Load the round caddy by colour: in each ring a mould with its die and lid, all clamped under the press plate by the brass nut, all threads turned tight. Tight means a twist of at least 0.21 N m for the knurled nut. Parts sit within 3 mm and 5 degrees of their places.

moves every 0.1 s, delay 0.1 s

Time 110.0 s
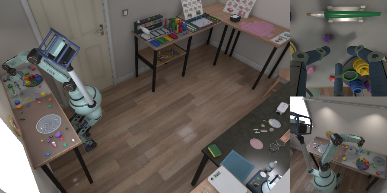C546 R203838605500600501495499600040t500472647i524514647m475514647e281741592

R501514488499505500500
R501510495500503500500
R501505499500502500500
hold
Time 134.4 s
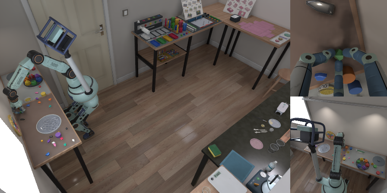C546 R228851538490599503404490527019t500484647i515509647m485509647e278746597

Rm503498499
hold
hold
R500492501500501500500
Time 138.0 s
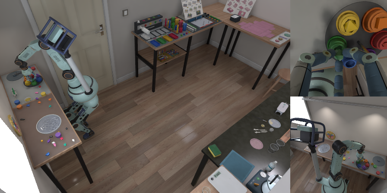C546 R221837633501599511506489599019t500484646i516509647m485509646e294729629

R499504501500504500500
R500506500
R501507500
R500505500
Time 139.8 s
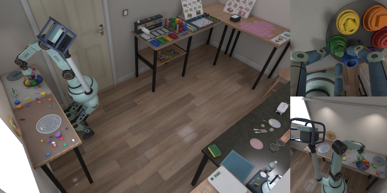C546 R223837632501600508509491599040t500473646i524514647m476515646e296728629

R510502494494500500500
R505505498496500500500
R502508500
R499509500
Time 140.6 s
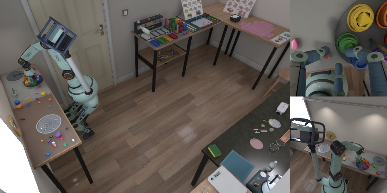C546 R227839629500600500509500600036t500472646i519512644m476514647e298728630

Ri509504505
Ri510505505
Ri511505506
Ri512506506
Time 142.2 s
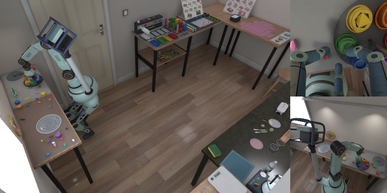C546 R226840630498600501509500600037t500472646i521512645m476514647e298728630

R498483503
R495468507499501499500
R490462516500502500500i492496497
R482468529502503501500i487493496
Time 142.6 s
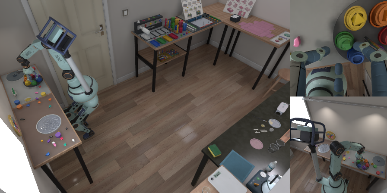C546 R225832631500600500510500600051t500472646i539521652m476514647e301727630

R476479538503503502500i487493496
R473490542503503502500
R472498545503503503500
R471503545503502503500i499500499
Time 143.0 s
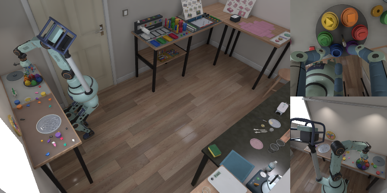C546 R216822646497600502514498599041t500472646i525514648m476514647e297728631

R472506545504502503500
R472507545504503504500
R471508545504503504500
R471508545503502504500
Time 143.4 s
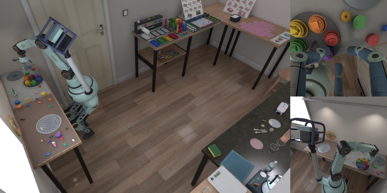C546 R204824666493600507518495598040t500472646i524514647m476514647e285731635

R471509545503502503500
R472510544502503502500
R473515543501503502500
R473521542501502501500
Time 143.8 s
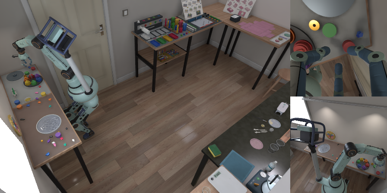C546 R191827685490599510522492597040t500472646i524514647m476514647e272737644

R478526535501502501500
R484530524500502501500
R490528514
R495522507501501501500
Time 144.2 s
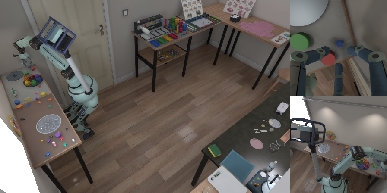C546 R182838700489599510525493596040t500472646i524514647m476514647e259746654

R498514502501501501500
R499508501
R499505501
hold
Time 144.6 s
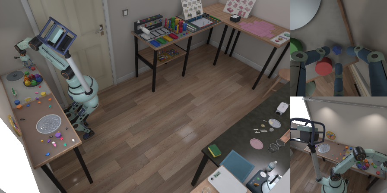C546 R181844702488599512526492596039t500472646i523513646m476514647e257748655

hold
Ri502502500
hold
R499504501499499499500t500504500i496498500m505497499
R499509501499498499500
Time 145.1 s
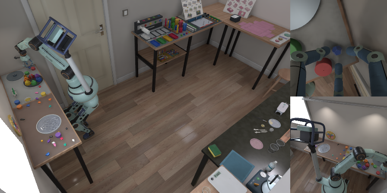C546 R181845702488599512526491596039t500472646i523513646m476514647e257748655

R499514501499498499500t500504501m505497500
R499516500499498499500t500504500i496498500m504498500
R500513499t500505500i496498500m504498500
R500507499t500506500m504497500
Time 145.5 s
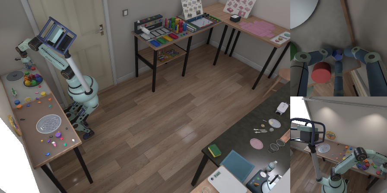C546 R180851703489599511523492597027t500478647i518510646m482511647e255750657

Rt500505500i496498500m504498500
R500501500t500501499i497498499m503498499
Rt500502498i495497498m504497498
hold
Ri496498498m503498498
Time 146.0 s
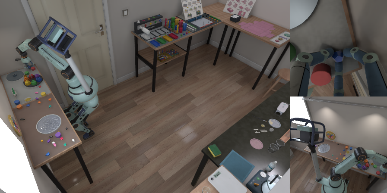C546 R180851702489599511523492597023t500480646i516509647m484510647e254751657

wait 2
R501491499500499500500
R502481497500496500500
R509473490501491499500
R518471480501487499500
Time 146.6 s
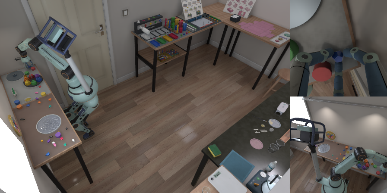C546 R181848702489599510520492598023t500480646i516509646m483510646e256749656

R526476470499483499500
R531484464498482499500
R534489462498482499500
R535491461497481500500
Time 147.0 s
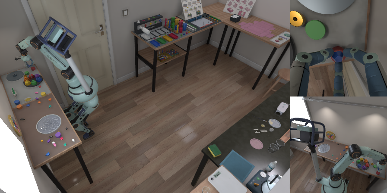C546 R191838690487599507497492600023t500480646i516509646m483510646e268739648

R535492461497481500500
R535493460497481500500
R535493461497481500500
R535492460498481501500
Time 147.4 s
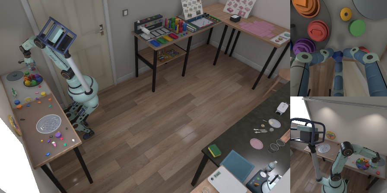C546 R206834673485599500469495595023t500480646i516509646m483510646e284731638

R535493459500481501500
R535496460502482500500
R529504466502484499500
R523511473501486499500
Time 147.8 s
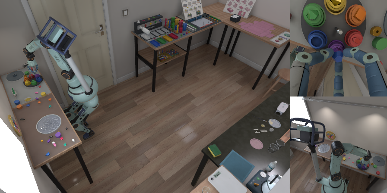C546 R222832655484599497444494583023t500480646i516509646m483510646e302727630

R514514483501490500500
R507514492500493500500
R502510498500496500500
R500505500
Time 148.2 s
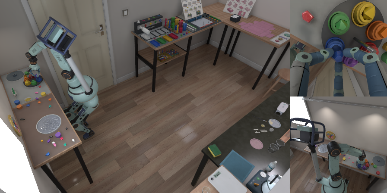C546 R229837647485599496431492572023t500480646i516509646m483510646e307726629

R500502500
hold
hold
hold
R500502500500499500500
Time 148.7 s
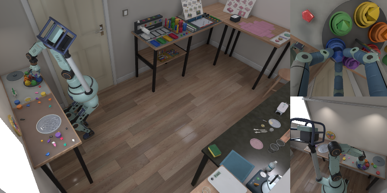C546 R229838647485599496431492571023t500480646i516509646m483510646e306726629

R500503499
R500504499
R500505500
R499505501i497497498m504499498
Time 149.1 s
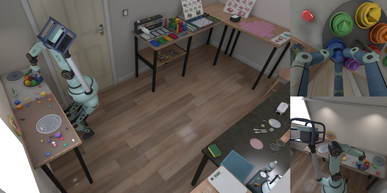C546 R229839647485599496430492571023t500480646i516509646m483510646e305726629

R499503500
R500501500
hold
hold
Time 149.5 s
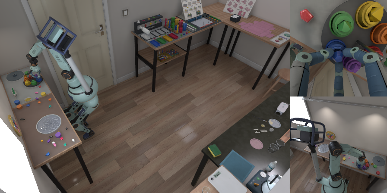C546 R228841647485599496430492571023t500480646i517509646m484510646e304727630

R500501500i499500500m501498500
R500502500t500498500i502502501m498500501
R500501500t500494501i507505502m493503502
R500498500t500491501i510506501m490505501
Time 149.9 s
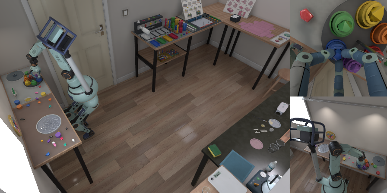C546 R228841647485599496430492571018t500481645i514508645m486509645e304727630

R500490500m489506502
R501482500500499499500i505503500
R509484502501500496500t500498500m497502500
R516492505502500492500
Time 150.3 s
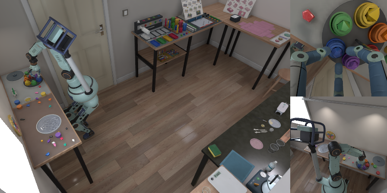C546 R229837647485599496429492570038t500473646i523513646m476514647e307726629

R515497505503500490500
R510501503503500490500
R505506501502500494500
R501510500
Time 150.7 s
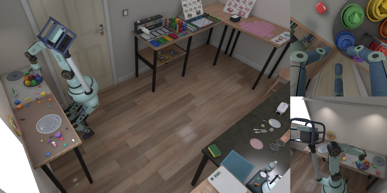C546 R235835649498600499429499570040t500472646i524514646m475514646e307726629

R500510500
R499508500
R499505500
R500505500
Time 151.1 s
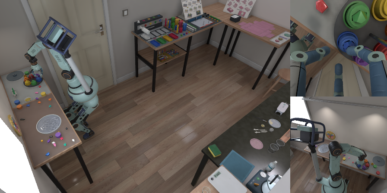C546 R235839649500600500429500570040t500472646i523513645m475514646e304727630

R500504500500500499500i502502502
Ri503502503
hold
Ri504503503
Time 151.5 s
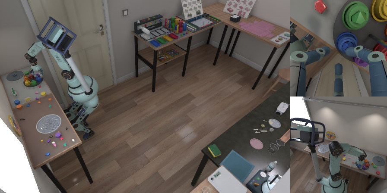C546 R235839649499600500429499570039t500472646i522512645m475514646e303727630

R501502500i505503504
R501496500i505504504
R501490500i506504503
R500491500i503502501
Ri499499499
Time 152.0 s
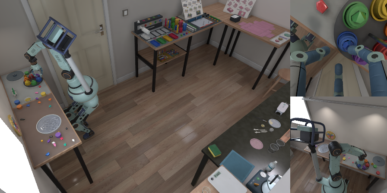C546 R235837649500600500429500570042t500472646i526516648m475514646e305726629

Ri497498498
hold
R499499501t500494500i504502499m495503500
R496494504t500489500i510505500m490505500
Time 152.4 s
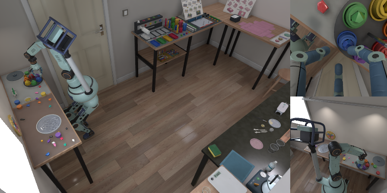C546 R235836649500600500429500570041t500472646i524514647m475514646e305726629

R492490510t500490500i509505500
R483492520500499500500
R475496529500498500500
R470499535500498500500
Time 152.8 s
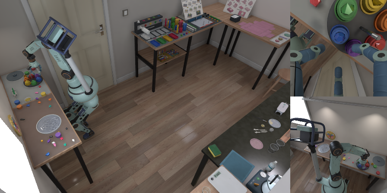C546 R230832655500600500428500570062t500461647i534519647m466519646e302727630

R467500538500498500500
R466500540
R466501539501498500500
R467501538
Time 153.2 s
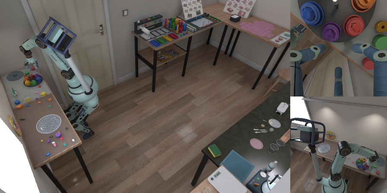C546 R215832671501600499426501568063t500461646i534520647m466519646e286730637

R467501538501498501500
R467505539
R469510537500498501500
R474517530
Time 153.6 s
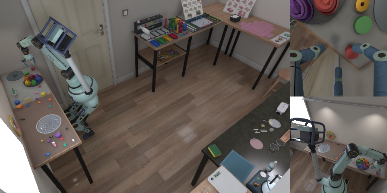C546 R201834688501600499425501566063t500461646i534520647m465519646e271737647

R482522521501499501500
R490521512
R495516505501499500500
R498509501
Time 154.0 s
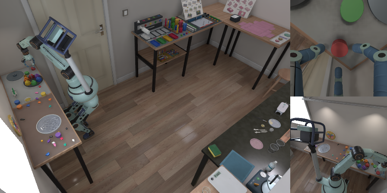C546 R194842696500600500423500564063t500461646i534520647m465519646e262744654

R500505500
R500502500
hold
hold
hold
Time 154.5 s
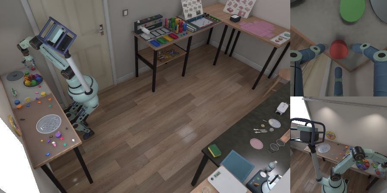C546 R194844697501600500423500564063t500461646i534520647m465519646e260745655

R500505500t500505500i496497500m504498500
R500510499
R500514499t500505500i496497500m504498500
R500514500t500505500i495498500m504498500
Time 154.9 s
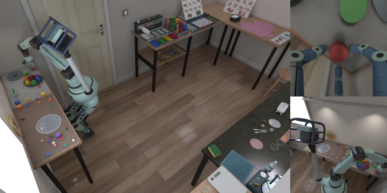C546 R194847696501600500423500564055t500465646i531517647m468518646e260746655

R501509500t500505500i495498500m504498500
R500504500t500505500i495498500m504498500
R500501500t500505500i496497500m504498500
Rt500505500i496497500m504498500
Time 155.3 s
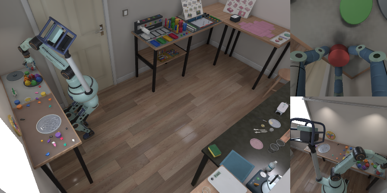C546 R194850696501600500423500564044t500471646i526515647m473516646e258747656

Rt500505500i496497500m504498500
Rt500501500i499499500m500500501
Rt500503499i495497498m504497499
Rt500505497i492495496m507496497
R500499500
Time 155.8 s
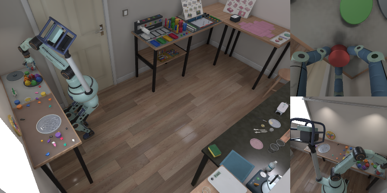C546 R194850696500600500423500564040t500473647i524514647m474515647e258747656

R500492499t500507498i492495497m507496497
R501484496m507496498
R505480484500499500500t500506499
R508480471500498500500
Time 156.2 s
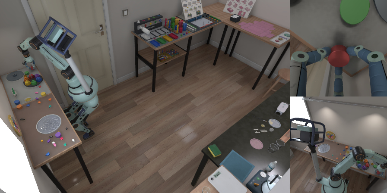C546 R194847696500600500423500564038t500474646i523513646m476514646e260746655

R511482462500498500500
R513484457499498500500
R513485455499498500500
R513486456500498500500
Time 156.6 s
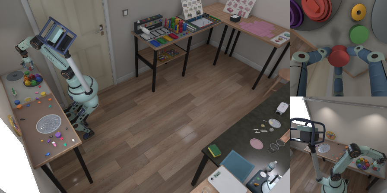C546 R198839680500600500421500562037t500474647i523513646m476514646e268739645

R512488460500498500500
R510490467499498499500
R507495477
R504500485499499500500
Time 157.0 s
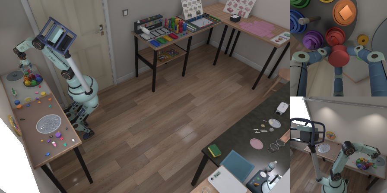C546 R204834663500600500419500559037t500475647i523513646m476513646e277734637

R502502492
R501502497
hold
R500501500
